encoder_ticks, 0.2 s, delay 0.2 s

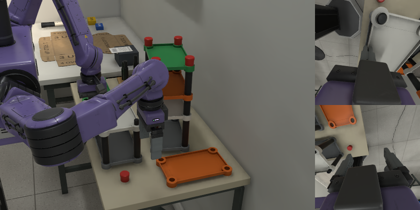R joints 143 74 43 126 70 105 -168, 400 -300 221, 0 0 -100, 0 -100 0, 94. L joints 159 -3 44 132 -15 -38 163, 300 33 159, 1 0 -100, 100 -2 1, 3. Torso joints 708. Base. Camera 137 -1114 821, 29 83 -49, 95 -32 1
3681,2891,2538,3479,2847,3246,142,94,3853,2011,2552,3546,1874,1617,3905,3,708,0,0,2048

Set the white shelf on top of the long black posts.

3680,2891,2539,3479,2848,3246,142,94,3853,2011,2551,3547,1872,1619,3905,22,708,0,0,2048
